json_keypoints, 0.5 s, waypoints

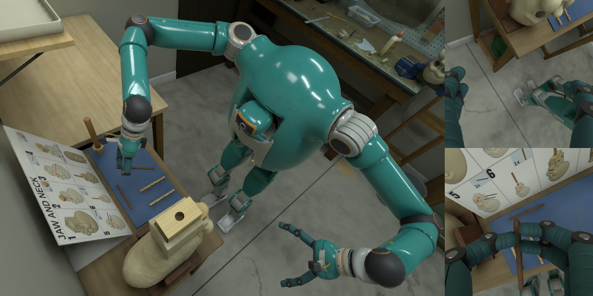R 543 -145 924, 34 4 -94, -36 -92 -17, 1, tips 0 -11 130, 12 8 131, -12 8 131. L 317 361 966, 26 -53 -80, -54 -77 33, 126, tips 0 75 145, 12 -74 147, -12 -74 147. Base. Camera 639 260 1620, -49 -34 -80, -75 63 20
{"right": {"points": [502.1, -149.4, 1037.2, 546.5, -135.1, 926.2, 538.8, -154.7, 922.6], "thumb": [0.0, -10.7, 129.7], "index": [11.5, 7.8, 130.7], "middle": [-11.5, 7.8, 130.9]}, "left": {"points": [285.6, 425.1, 1062.7, 277.7, 304.7, 990.8, 356.9, 417.3, 941.9], "thumb": [0.0, 75.1, 145.4], "index": [11.5, -74.1, 146.5], "middle": [-11.5, -74.1, 146.5]}, "base": [0.0, 0.0, 0.000]}

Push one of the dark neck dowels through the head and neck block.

{"right": {"points": [493.6, -107.8, 1075.5, 549.3, -98.0, 969.2, 534.1, -108.8, 962.0], "thumb": [0.0, -3.2, 125.2], "index": [11.5, 1.6, 127.3], "middle": [-11.5, 2.1, 127.6]}, "left": {"points": [285.5, 425.3, 1062.4, 277.6, 304.9, 990.5, 356.8, 417.5, 941.6]}, "base": [-0.1, -0.2, 0.000]}
